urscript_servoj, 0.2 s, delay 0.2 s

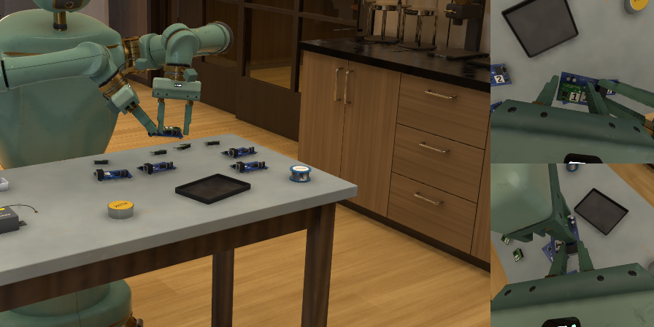R joints 114 24 -84 94 -107 69 -14, 599 37 133, 27 57 -78, 92 -39 2, 20. L joints 125 26 -95 83 133 -98 64, 619 89 125, 14 -17 -98, -40 -91 10, 51. Torso joints 162. Camera 2088 -771 594, -77 56 -31, 58 81 3
servoj([1.9853, 0.4185, -1.4669, 1.6454, -1.8721, 1.2098, -0.2523]) # right
rq_move(209) # right
servoj([2.1771, 0.4458, -1.6659, 1.4499, 2.3240, -1.7029, 1.1131]) # left
rq_move(136) # left
set_torso([0.162])

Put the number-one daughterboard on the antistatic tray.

rq_move(234) # right
servoj([2.1782, 0.4484, -1.6659, 1.4550, 2.3245, -1.7028, 1.1152]) # left
rq_move(192) # left
